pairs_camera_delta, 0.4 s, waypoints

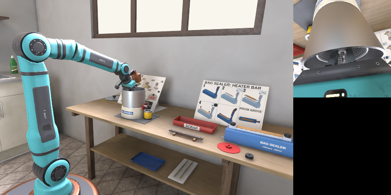R -95 -21 1385, 32 74 59, -75 -18 64, 23. Base. Camera 470, 2 -97 -24

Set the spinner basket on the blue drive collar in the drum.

position x=+0 y=+0 z=+0 rotation rx=-0.3 ry=+0.1 rz=-0.3 grip=+15 | base forward=+0 left=+0 turn_left=+0.0
